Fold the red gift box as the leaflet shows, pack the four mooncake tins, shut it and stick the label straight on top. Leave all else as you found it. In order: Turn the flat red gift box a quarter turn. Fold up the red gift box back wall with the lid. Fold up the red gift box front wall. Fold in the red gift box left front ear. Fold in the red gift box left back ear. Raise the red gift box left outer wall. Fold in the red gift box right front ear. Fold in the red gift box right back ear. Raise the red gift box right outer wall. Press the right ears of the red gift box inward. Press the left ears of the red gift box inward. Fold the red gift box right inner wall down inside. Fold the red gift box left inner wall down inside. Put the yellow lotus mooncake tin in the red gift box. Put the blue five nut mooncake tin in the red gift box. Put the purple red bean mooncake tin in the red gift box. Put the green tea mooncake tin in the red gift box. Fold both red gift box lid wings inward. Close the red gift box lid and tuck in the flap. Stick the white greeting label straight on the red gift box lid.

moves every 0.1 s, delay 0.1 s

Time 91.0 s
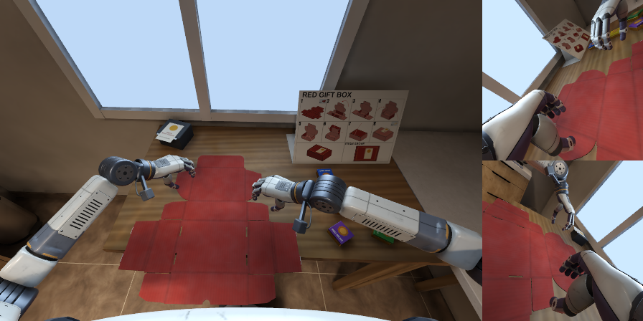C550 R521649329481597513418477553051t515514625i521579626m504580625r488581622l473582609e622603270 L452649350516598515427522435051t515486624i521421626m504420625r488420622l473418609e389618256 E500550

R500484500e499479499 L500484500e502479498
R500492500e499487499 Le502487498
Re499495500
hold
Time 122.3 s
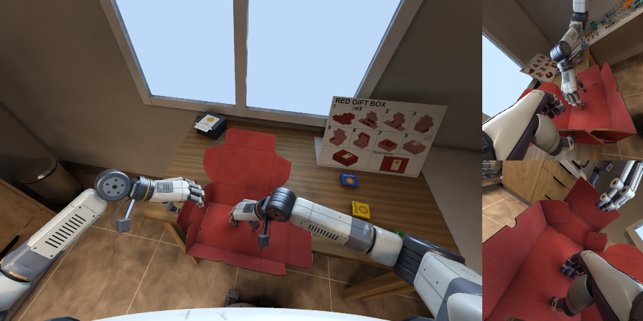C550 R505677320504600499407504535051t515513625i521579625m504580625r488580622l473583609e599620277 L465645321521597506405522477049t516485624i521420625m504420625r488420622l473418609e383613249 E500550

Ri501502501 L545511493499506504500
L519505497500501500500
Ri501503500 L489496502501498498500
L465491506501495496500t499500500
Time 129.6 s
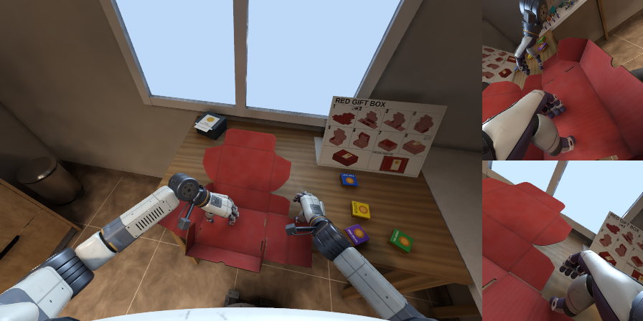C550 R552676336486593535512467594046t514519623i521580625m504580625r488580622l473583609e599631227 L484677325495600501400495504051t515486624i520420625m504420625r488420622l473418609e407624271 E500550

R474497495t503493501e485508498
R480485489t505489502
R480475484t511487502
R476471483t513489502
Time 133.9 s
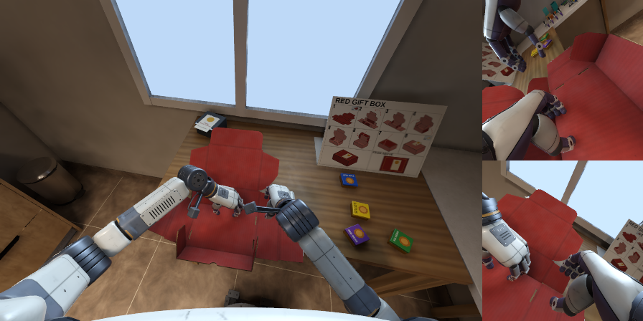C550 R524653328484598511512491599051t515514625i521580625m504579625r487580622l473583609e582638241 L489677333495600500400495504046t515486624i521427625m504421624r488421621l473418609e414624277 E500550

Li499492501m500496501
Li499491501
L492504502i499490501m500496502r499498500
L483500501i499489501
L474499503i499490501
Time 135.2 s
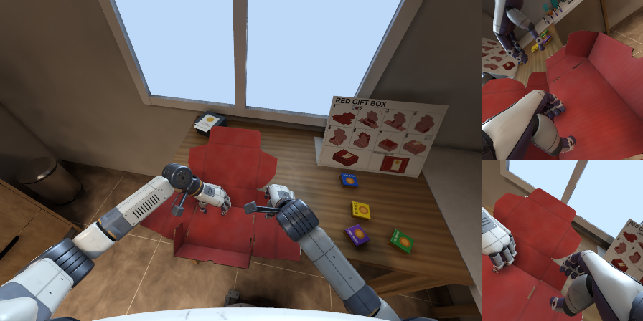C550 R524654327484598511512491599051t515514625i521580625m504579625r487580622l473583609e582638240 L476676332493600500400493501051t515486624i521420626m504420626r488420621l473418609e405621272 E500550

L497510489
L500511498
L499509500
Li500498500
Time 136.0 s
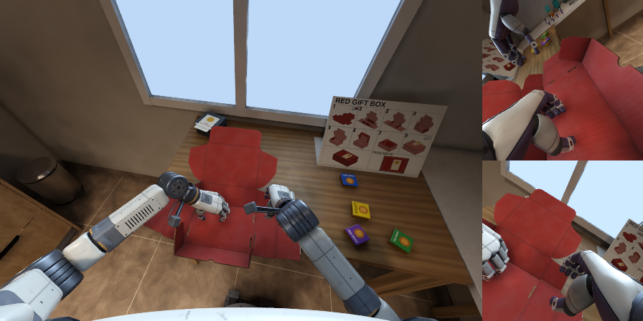C550 R524654328484598511512491599051t515514625i521580625m504579625r487580622l473583609e582638241 L476677328495600501400495499049t515486624i521422625m504420625r488420621l473418609e402622269 E500550

R540516525502497500500e536487504 Lm501500501
R551520532503496499500e543483504 Li500496501
R546523529502496500500 Li500496501
R528533518 Li500495501
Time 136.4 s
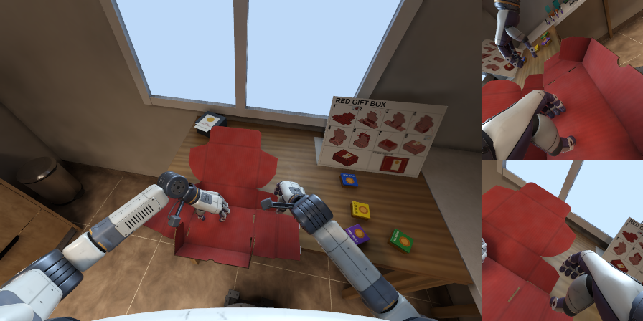C550 R538659337484598513508488599051t515514625i521580625m504579625r487580622l473583609e596633242 L476677328495600501400495499049t515486624i521422625m504420625r488420621l473418609e402622269 E500550

R508541508 Li500494501
R490541502
R481530502 Li500493501
R475512500
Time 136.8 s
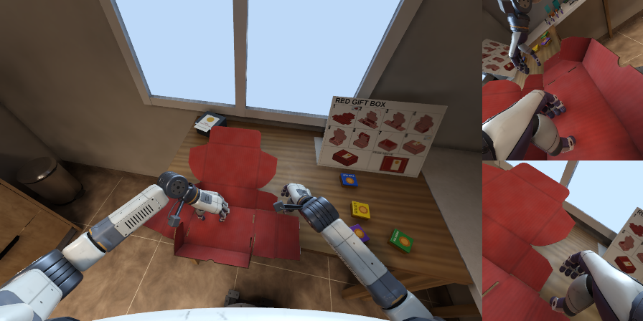C550 R542672340483598513506488599051t515514625i521580625m504579625r487580622l473583609e595633241 L476677328495600501400495499050t515486624i521422625m504420625r488420621l473418609e402622269 E500550

R475495496501500500500 Li500493500
R479482488502500500500
R485478481505500499500 Li500492500m499500500
R486480480512500499500
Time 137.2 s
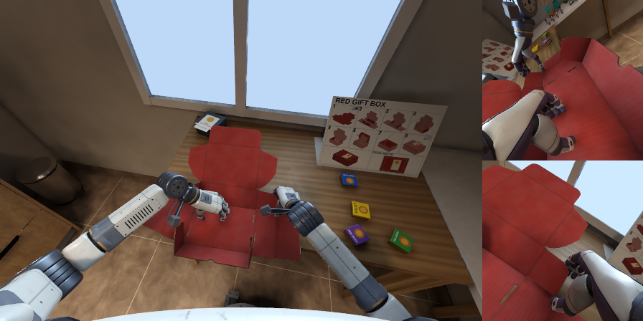C550 R533672338483598514506487599051t515514625i521580625m504579625r487580622l473583609e589636240 L476677328495600500400495499050t515486624i521422625m505420625r488420621l473418609e402622269 E500550

R481484483514500499500e488503471
R473487488e481505485
R466488495499500500500 Li500491501
R463492501491500501500 Lm500501501
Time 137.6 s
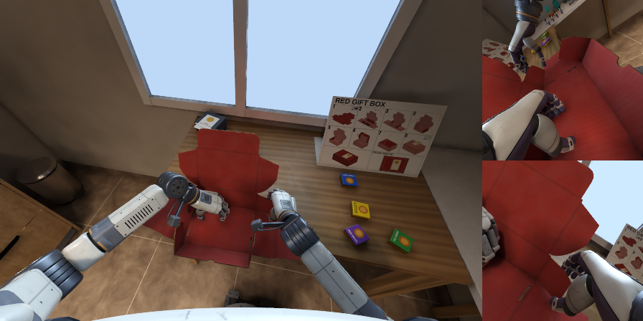C550 R526665332485595528506473596051t515514625i521581625m504579625r487580622l473583609e584637231 L475677328495600501400495499050t515486624i521421625m504420625r488420621l473418609e402622269 E500550

R461496506487499501500i501498500e468508532
R460502510487499501500m501501500e477504542
R464510513490498500500i502497500e488500546 Li501488500m500498501
R469518514494498500500i504495500e496497541
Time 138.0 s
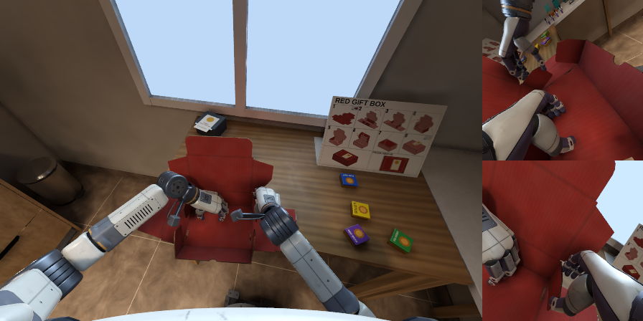C550 R514663333484597516508485599053t517513625i518583625m504579625r487580622l473583609e573640240 L475677328494600501400494499047t515486624i520424625m504423625r488420621l473418609e402622269 E500550

R478522516497499500500e501496533 Li502486500m500497501
R486523515e502495525 Lm500497501
R493516510i501500501 Li501488501m500496501
R504497500i501501501
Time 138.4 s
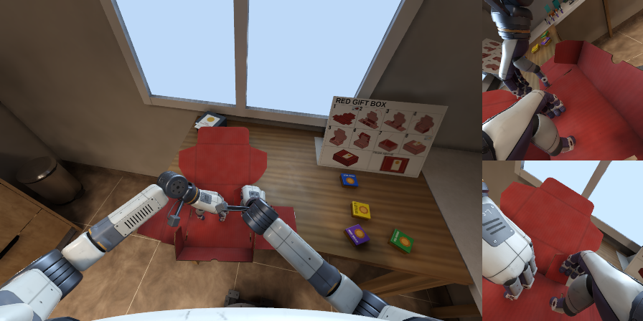C550 R504670337484598510507491599050t515514625i522578625m504580625r487580622l473583609e572639253 L475677328495600501400495499049t515486624i521421625m504422625r488420621l473418609e402622269 E500550

R512478490i500501501e508501490
R518467485i500502500e511500487 Li501488500m500496501
R518466483e512500489 L501509498
R519466484i499501500
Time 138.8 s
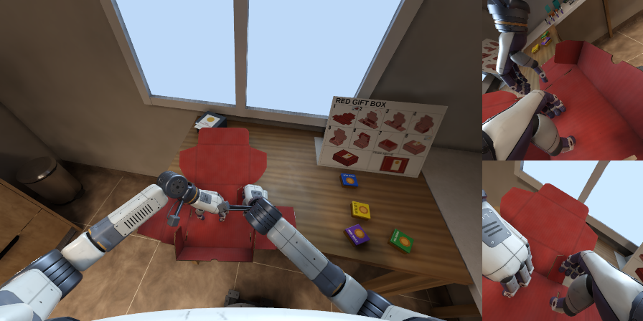C550 R507665335483598510507491599050t515514625i522579626m504580625r487580622l473583609e575639252 L475677328495600501400495499050t515486624i521420626m504421626r488420621l473418609e402622269 E500550

R516471486i499501500
R510481492 Lm500496500
hold
hold
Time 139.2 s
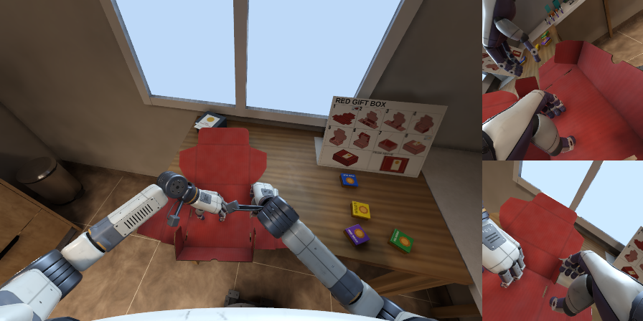C550 R513653329483598510507491599051t515514625i521580626m504580625r487580622l473583609e579638250 L475677328495600501400495499050t515486624i521420625m504420625r488420621l473418609e402622269 E500550

hold
hold
Lm500499501
R501500501 Li501489500
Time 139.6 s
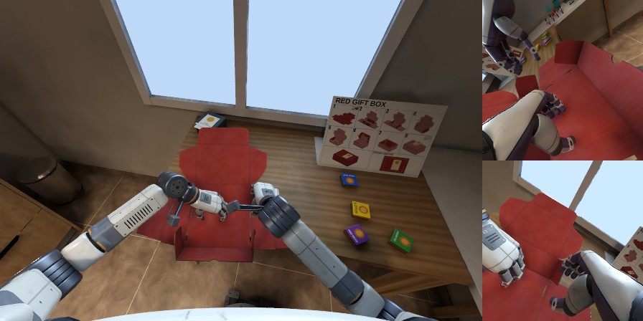C550 R513653329483598510507491599051t515514625i521580626m504580625r487580622l473583609e579638250 L475677328495600501400495499051t515486624i521420625m504418625r488420621l473418609e402622269 E500550

R515499502500498500500
R535497503501495499500 Lm500500501
R543499508502489499500
R535504514503484498500
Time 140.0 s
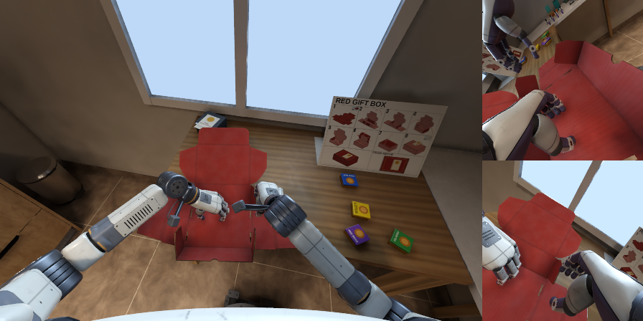C550 R521652330484598510503490599051t515514625i521580626m504580625r487580622l473583609e590635248 L476677328495600501400495499051t515486624i521419625m504419625r488420621l473418609e403622268 E500550

R523508521504481498500
R515510523504479497500 L500509499499500502500
R513510523504479497500e533476519 Lm500499500
R513510522504479497500 Li500491500
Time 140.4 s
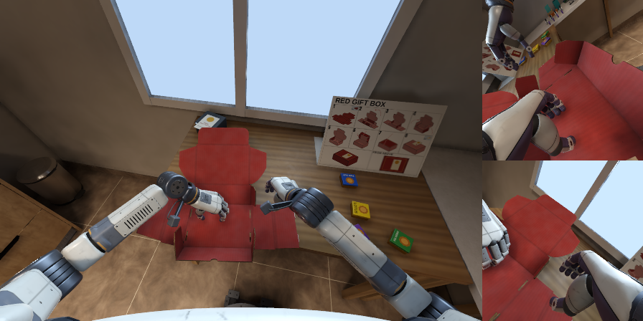C550 R528655336484598511481486597051t515514625i521580626m504580625r487580622l473583609e600629251 L475677328495600501400495499051t515486624i521419625m504420625r488420621l473418609e402622269 E500550

R514510522504480498500
R514511521504479498500 Li500492501m500500501
R514511521504479498500
R514511520504479498500
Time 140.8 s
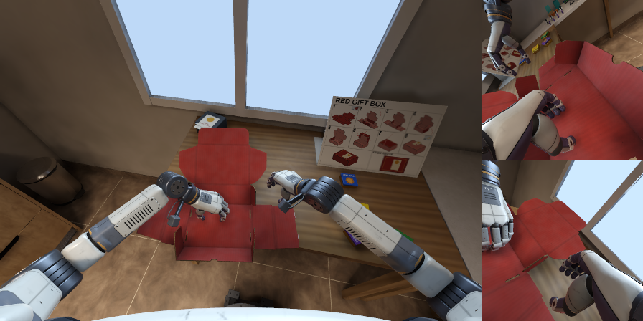C550 R533658344485598512454482587051t515514625i521580626m504580625r487580622l473583609e611620259 L475677328495600501400495498051t515486624i521419625m504420625r488420621l473418609e402622269 E500550

R514514520504480498500
R514518519504480498500 L499509499
R511526515504485498500 Li500492500
R507533509502491499500
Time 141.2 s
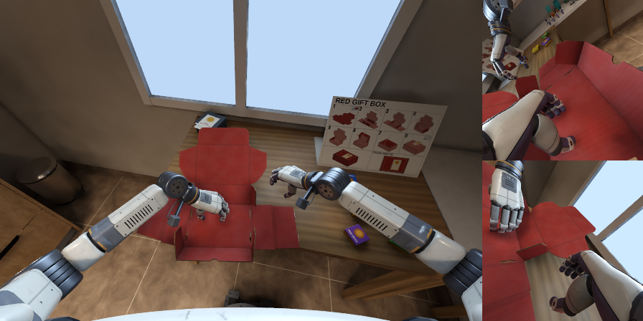C550 R539663351484598513432480570051t515514625i521580626m504580625r487580622l473583609e617611268 L476677328495600501400495499051t515486624i521420626m504420626r488420621l473418609e402622269 E500550

R502533502
R500526500
R500517496
R501508490 Lm500499500
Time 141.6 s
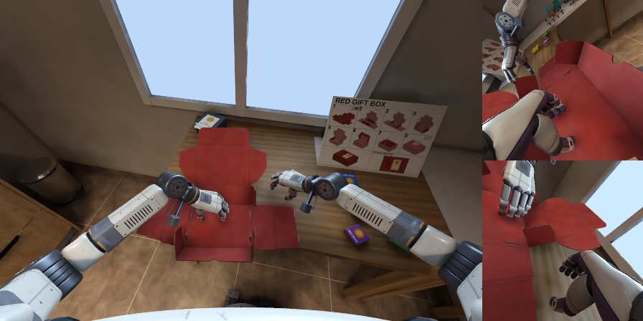C550 R540674353484598514426479564051t515514625i521580626m504580625r487580622l473583609e615611270 L475677328495600501400495499051t515486624i521419626m504420626r488420621l473418609e402622269 E500550

R502502486 Li500493500m500500499
R502502484
R501502485500500500500
R501502485t501498500 Li500494500
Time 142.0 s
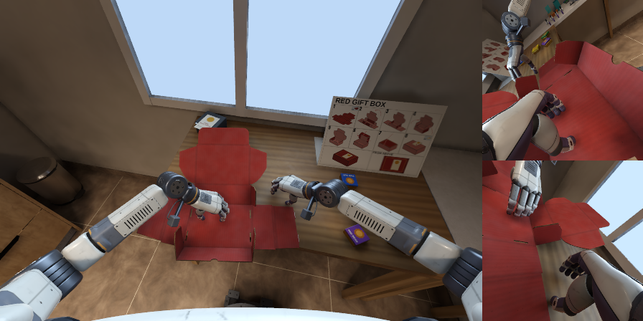C550 R541676349484598514426479564050t514515625i521580626m504580625r487580622l473583609e616611267 L475677328495600501400495499051t515486624i521419625m504420625r488420621l473418609e402622269 E500550

R502502484 Lm500500501
R502501483t503496500
R501492484t504495500 L499508500i499495501
R501480486500499500500t505494500
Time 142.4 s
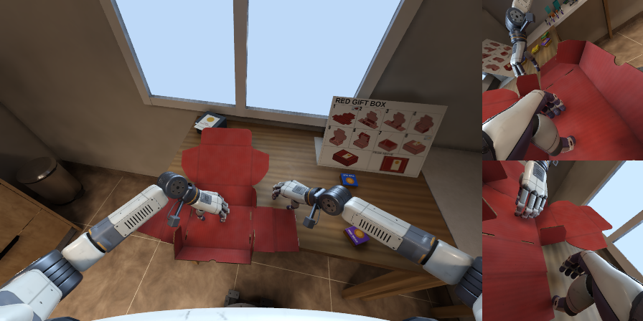C550 R542676343485598514426479564048t512517624i521580626m504580625r487580622l473583609e619611262 L476677328495600500400495499051t515486624i522419625m504420625r488420621l473418609e402622268 E500550

R502477478500497501500t505495500 Li499497501
R505485463500494501500t501500500
R507495448500493501500t499502500 Li499498500
R508498444501492501500t498502500
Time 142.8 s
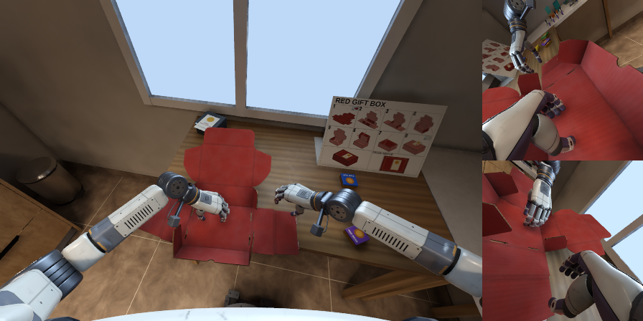C550 R543669331483598514423478560053t517512624i521580626m504580625r487580622l473583609e627604254 L476677327496600500400496499052t515486624i521418626m504420625r488420621l473418609e402622268 E500550

R507499443501492502500 Li499499500
R507498445500492502500
R505499460500494501500 Li499500501
R502500481
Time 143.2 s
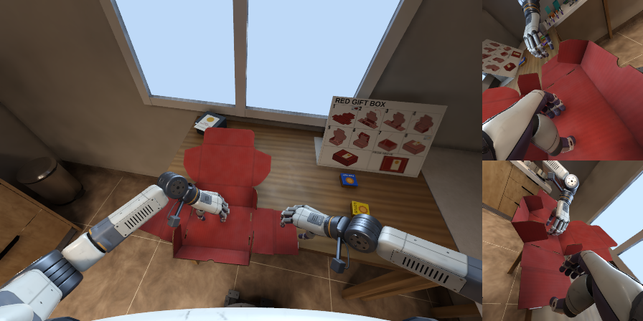C550 R545668311480597514419476553052t515513624i521580626m504580625r487580622l473583609e634595246 L476677328495600500400495499051t515486624i521418625m504421625r488420621l473418609e402622269 E500550

Li498501501
hold
R500501502 Li499501500
R501501501500501502500 Li499501500
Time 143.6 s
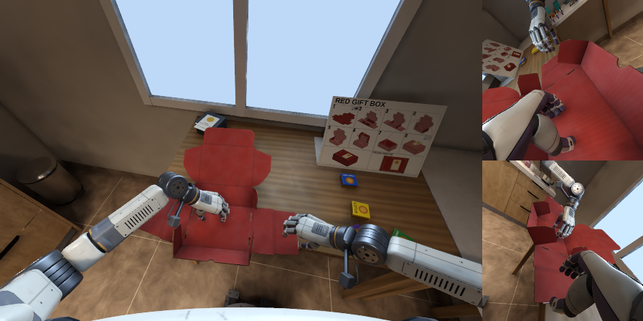C550 R546668306480597514417476550052t515513624i521580626m504580625r487580622l473583609e635592244 L476677327496600500400496499051t515486624i521419626m504420626r488420621l473418609e402622269 E500550

R505503498504505506500
R508505496508509510500 Li499502500
R510508493510511513500
R509511493510511513500 Lm500499500
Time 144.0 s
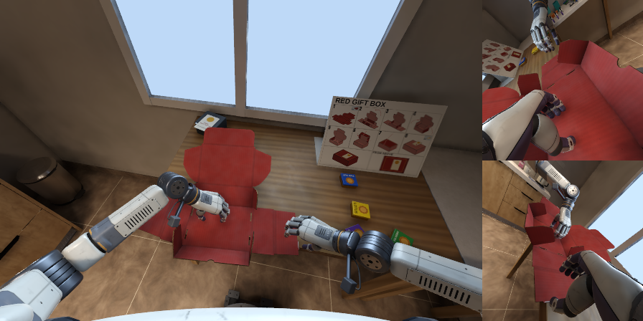C550 R547669305474595519422468554052t515513624i521580626m504580625r487580622l473583609e636592240 L476677327496600500400496499051t515486624i521419626m504421625r488420621l473418609e402622268 E500550

R508522494508510511500 Li499502500
R502530497506508508500 Li499503500
R489529500503504505500
R477517504
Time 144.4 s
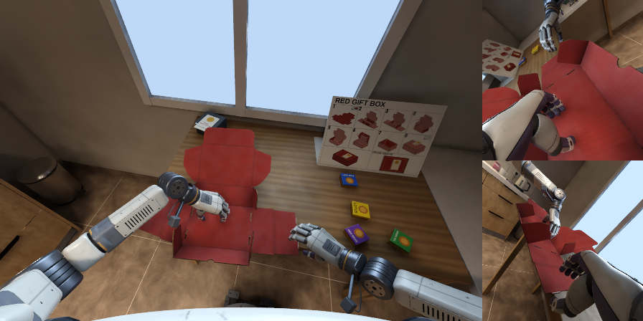C550 R550675303464587534436450558052t515513624i521580626m504580625r487580622l473583609e633596233 L476677328496600500400496499051t515486624i521419625m504421625r488420621l473418609e402622269 E500550

R474495506499499499500
R476475507497497496500 Li499504500m500498500
R481462507496496495500
R482456508495495495500t502504500
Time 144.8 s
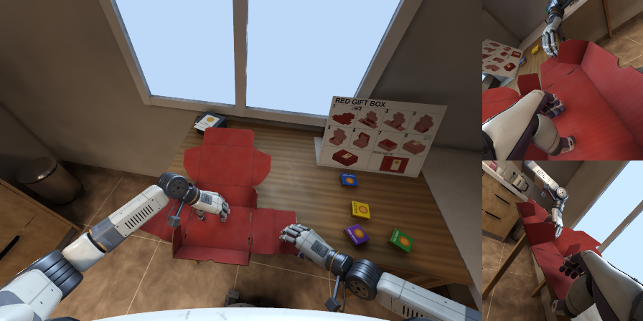C550 R541674305464588532435452558055t513510624i521580626m504580625r487580622l473583609e628604229 L476677328495600500400495499049t515486624i520422625m504421625r488420621l473418609e402622269 E500550

R481456509495494494500t502506501 Li500501501
R478457510495493494500
R473461511495494494500t501505500 Li500500501
R469465510495494494500t501504500
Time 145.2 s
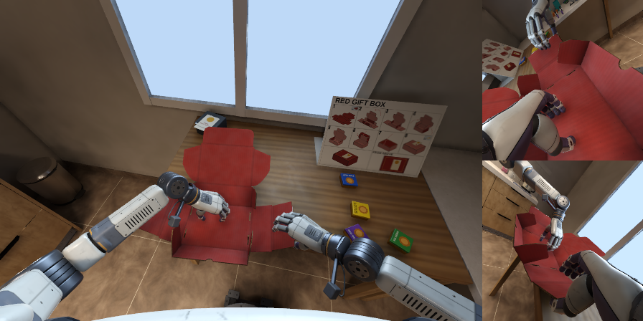C550 R535660307468591525428459556052t515513625i521580626m504580625r487580622l473583609e626607228 L476677328495600500400495499050t515486624i520422625m504419625r488420621l473418609e402622269 E500550

R464470510495494493500 Li501499501m500501501
R460475511495494493500 Lm500501500
R456482511495494493500t500502500
R454489511496494493500 Li501498500m500501500
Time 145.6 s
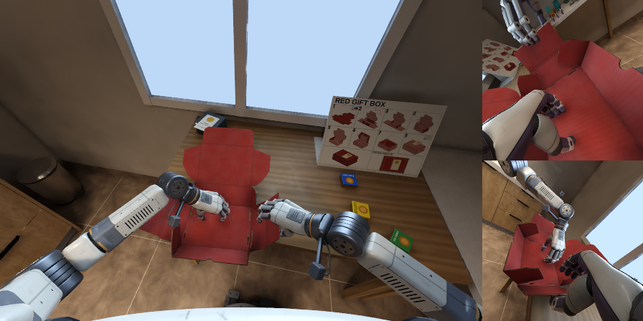C550 R522648310475595517420469552050t516515625i521580626m504580625r487580622l473583609e617618239 L476677328495600500400495499050t515486624i521422626m504419625r488420621l473418609e402622269 E500550

R454498511496494493500t500501500
R454504510496494494500t499501500 Li500498500
R454510509497495495500 Li500498501
R464510506 Li500497501
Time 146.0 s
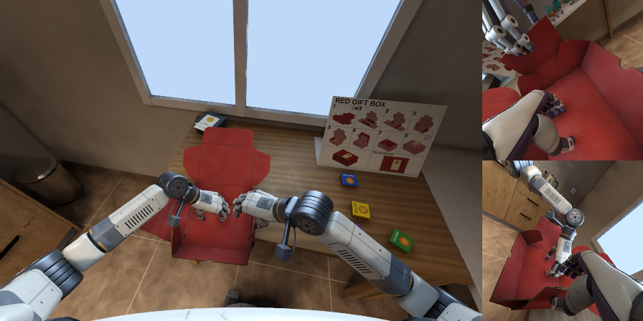C550 R503646313483598509414481546050t515515625i521580626m504580625r487580622l473583609e595630258 L476677328495600500400495499050t515486624i521422625m504420625r488420621l473418609e402622269 E500550

R495501501500501500500
R527492497501503503500
R546490493503504505500t500500499
R549495492503504506500
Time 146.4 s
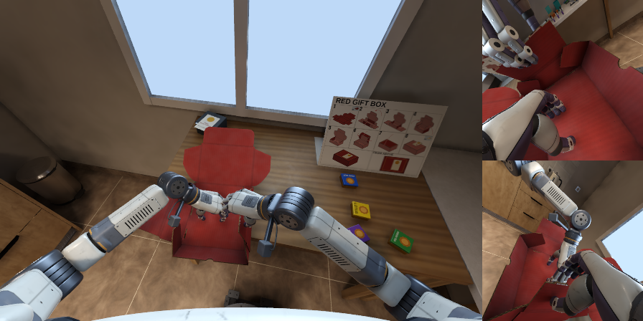C550 R501646314484598509414481547050t515515625i521580626m504580625r487580622l473583609e596630258 L476677328496600500400496499050t515486624i521420626m504420625r488420621l473418609e403622268 E500550

R548499491503505507500
R548497492503506506500t501500500e548467458 Li500496500
R547486492503505505500
R541479497501503504500t500499501
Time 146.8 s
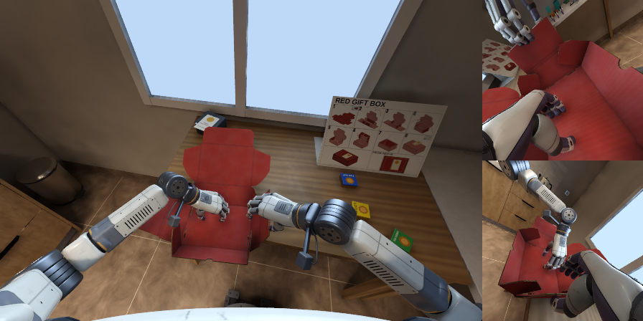C550 R519644310476596515419472551051t515514624i521580626m504580625r487580622l473583609e615620243 L476677328495600500400495499050t515486624i521421625m504420625r488420621l473418609e402622268 E500550

R524488509495500506500
R505504521488497507500
R489518531484496508500 Li500496501
R481524534483495508500
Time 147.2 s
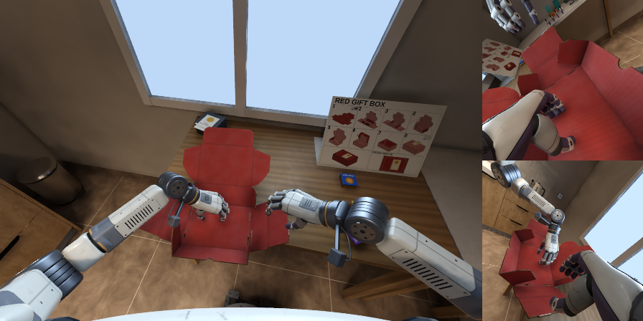C550 R529641313468594508422469554052t515513625i521580626m504580625r487580622l473583609e624610246 L476677328495600501400495498050t515486624i521421625m504420625r488420621l473418609e402622269 E500550

R479527534482494508500
R479527533482494509500
R479526534482494509500
R480524530484495508500
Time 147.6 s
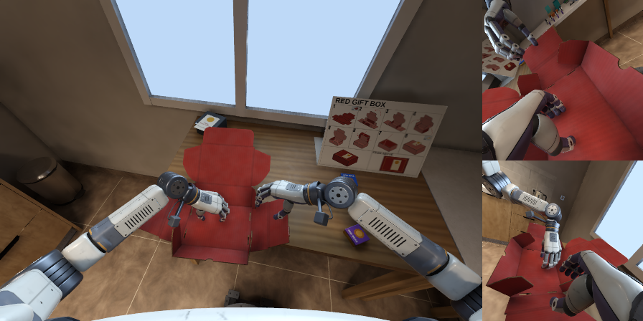C550 R521651325458589483421473555052t515513625i521580626m504580625r487580622l473583609e611619261 L476677328495600500400495499050t515486624i521421625m504420625r488420621l473418609e402622269 E500550

R487515519
R495507508496499501500 Li500495501
hold
R501500500500500500500
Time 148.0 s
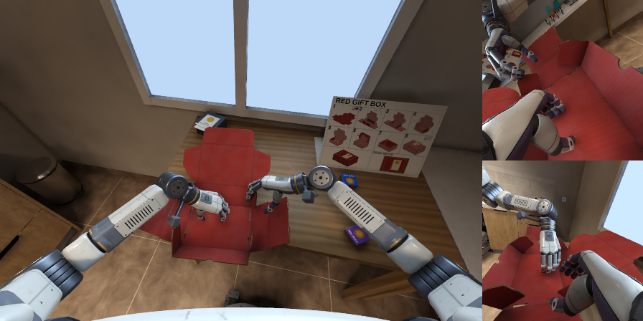C550 R516655330454584471420475554052t515513625i521580626m504580625r487580622l473583609e605621267 L476677327495600500400495499050t515486624i521421625m504420625r488420621l473418609e403622268 E500550

hold
Li500495500
Rt508504500i500506499m500502501
Rt536523496i501522497m500516503r500507500l499501500
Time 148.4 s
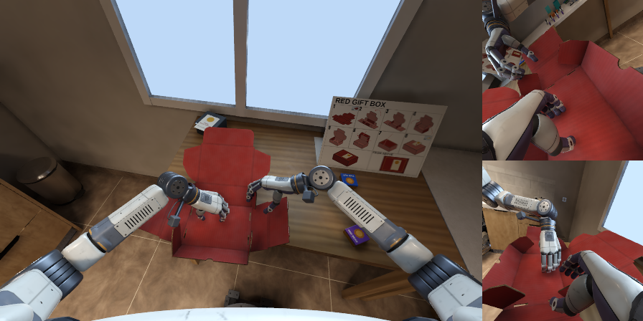C550 R516655330454584471420475554052t516514625i521581626m504580625r487580622l473583609e605621267 L476677328495600500400495499050t515486624i521420625m504420625r488420621l473418609e402622268 E500550

Rt553545482i503542489m500542498r498527499l496511497
Rt546564465i504549479m500559486r496548489l492523491
Rt511570454i504538478m500555476r496549482l490531484
Rt488553462i503519485r497533482l492527482
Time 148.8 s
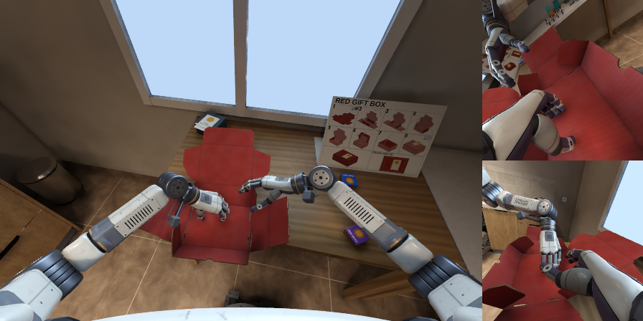C550 R516655330454584471420475554050t572564603i524627612m504630621r485616618l467598604e605621267 L476677328495600500400495499050t515486624i521420625m504420625r488420621l473418609e402622269 E500550

Rt486527480i501509492m500514488
Rt492509493i501506494m500505494r499509491l498507493 Li500495501
R500501502t496503499r499507493l498505495
R491509503t496501500l499503496
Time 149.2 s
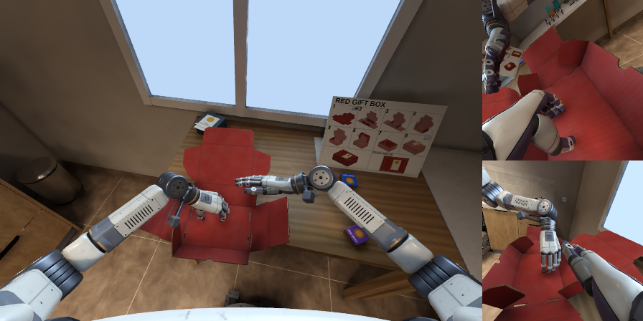C550 R516655331454584471420475554029t558603574i527642598m504653602r482643600l461621588e605621267 L476677328495600500400495499050t515486624i521421625m504420625r488420621l473418609e402622269 E500550

R478519505t497501501r500502498 Lm500499500
R480525504t499500501
R495522502
R511517500 Lm500501500
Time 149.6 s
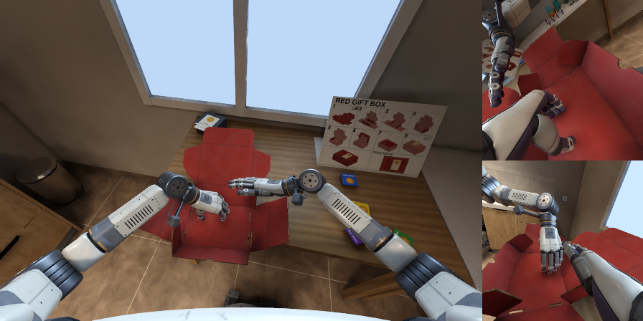C550 R511662332454584471420475554029t556604575i527643597m504653602r482645598l460622585e600624268 L476677328495600500400495499051t515486624i521420626m504420625r488420621l473418609e403622268 E500550

R517513499 Lm500501500
R514513501t501500500
R507516501
R500515496 Li501494500
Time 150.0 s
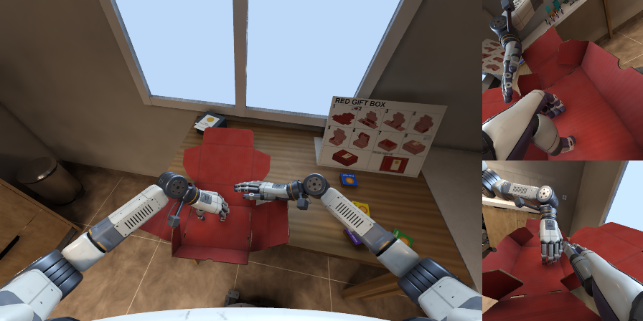C550 R515667331454584471420475554030t557603575i527643597m504653602r482645598l460623585e601624266 L475677328495600500400495499050t515486624i521421626m504420625r488420621l473418609e402622269 E500550

R498512489501500500500
R494511482t498501500
R492509478501500500500 Lm500499500
R494504480502500500500l500501500
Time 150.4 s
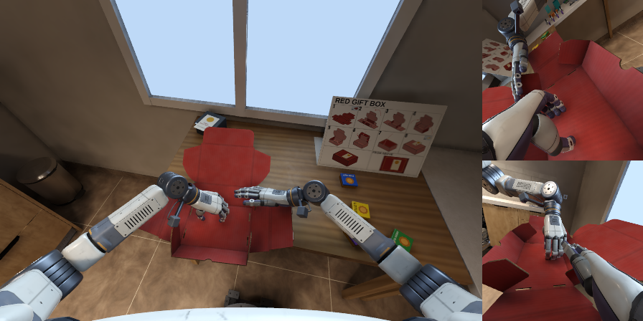C550 R515671327454584473420474554030t557603575i527643597m504653601r483645596l460623584e601625263 L475677328495600500400495499049t515486624i522421625m504421625r488420621l473418609e402622268 E500550

R496504479501500500500t500500499l500501500 Li499493501
R496505479500500500500t501500500l500499502 Lm500500501
R496507478499500499500t500500499l500495506
R495509479499499499500t500500501l500494508
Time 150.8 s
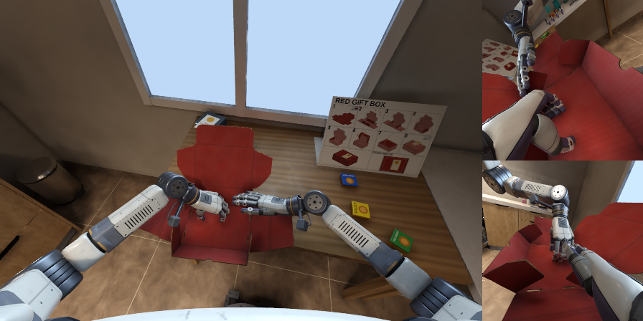C550 R513670319453586477421471553029t556604574i527643597m504653601r482645597l461627579e604626256 L475677328495600500400495499050t515486624i521421625m504420625r488420621l473418609e402622269 E500550

R496511480499499499500t499500500l499493508
R497512481499499499500l498495506
R498512482499500499500l498495506
R498510486l498496504 Li500493500
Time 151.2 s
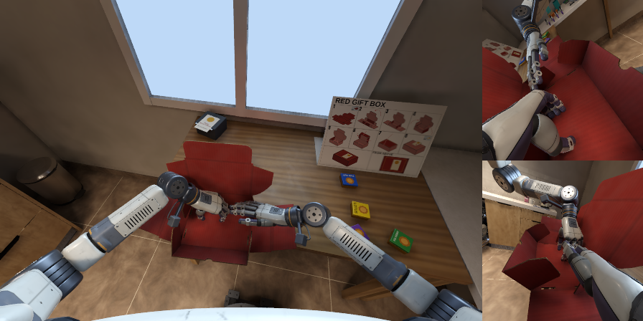C550 R512673313454586479420470552029t555604574i527643597m504653601r482645597l461624584e605626252 L476677328495600500400495499050t515486624i521421625m504420625r488420621l473418609e402622269 E500550

R499508492
Rl498495504 Li500492500
hold
Rl499497503
R500504500497500501500 L499505499i499492501
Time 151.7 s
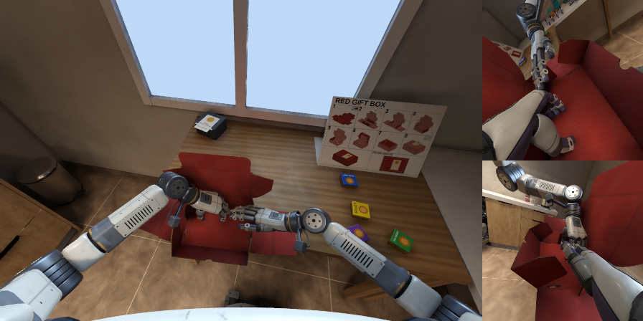C550 R512674310455587480420470552029t555604574i527643597m504653601r482645597l460621586e606626249 L476677328495600501400495499050t515486624i521421625m504420625r488420621l473418609e402622269 E500550

R498501503497502504500l499499502 L498494495500498501500
R496497506496504506500l499498503 L496484488500494499500
R495496508496506508500 L492479478502489496500i500499500
R494496508497505509500l499498502 L489480468502485494500i501506500
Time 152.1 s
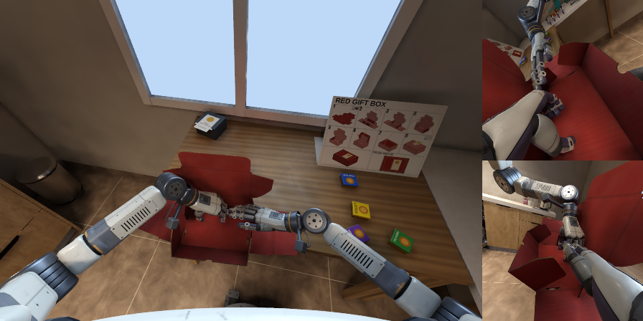C550 R510673311450585480422467554029t555604574i527643597m504653601r482645597l460622586e605627247 L475674325495600500400495496054t515486624i520413626m504420626r488420621l473418609e400621266 E500550

R491498507497504508500l499499501 L487482463503483492500i501507499
R488499505497503505500 L487483464503483491500
R487501502l499500500 L486484464503483491500e473483447
R488502499497500501500l499500500 L487484464502483492500
